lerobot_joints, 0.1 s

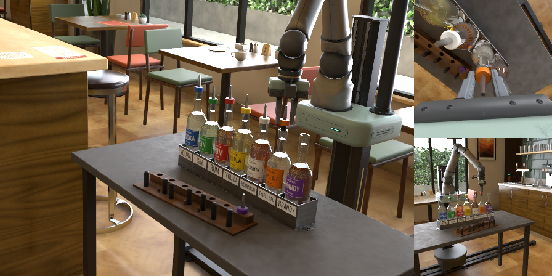R joints -20 23 3 109 -2 48 -28, 481 184 295, 0 0 -100, -79 61 0, 29. Torso joints 588. Base. Camera 1641 1233 749, -60 -73 -32, -78 62 6
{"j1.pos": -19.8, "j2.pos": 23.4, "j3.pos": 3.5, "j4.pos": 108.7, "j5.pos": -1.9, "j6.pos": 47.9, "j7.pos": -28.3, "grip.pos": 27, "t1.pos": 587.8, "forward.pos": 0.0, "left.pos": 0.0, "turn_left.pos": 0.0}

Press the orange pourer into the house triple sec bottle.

{"j1.pos": -19.8, "j2.pos": 24.7, "j3.pos": 3.5, "j4.pos": 109.4, "j5.pos": -2.0, "j6.pos": 46.0, "j7.pos": -28.2, "grip.pos": 18, "t1.pos": 587.8, "forward.pos": 0.0, "left.pos": -0.1, "turn_left.pos": 0.0}
